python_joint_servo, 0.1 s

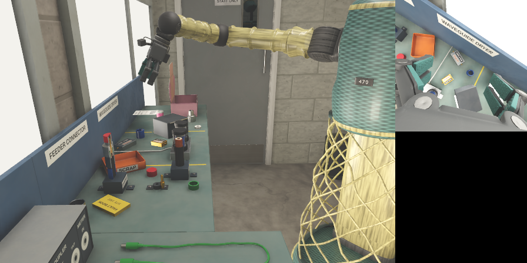R joints 113 79 75 106 72 81 53, 735 -598 271, 40 -25 -88, -44 -90 5, 112. Torso joints 689. Base. Camera 1304 413 449, -60 -73 -33, -77 64 -3
arm.servo_j([1.967, 1.371, 1.313, 1.848, 1.261, 1.419, 0.928])
arm.gripper.move(0.112)
torso.move(0.689)
base.move(0.000, 0.000, 0.000)

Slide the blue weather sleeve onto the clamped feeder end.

arm.servo_j([1.973, 1.414, 1.307, 1.831, 1.286, 1.406, 0.883])
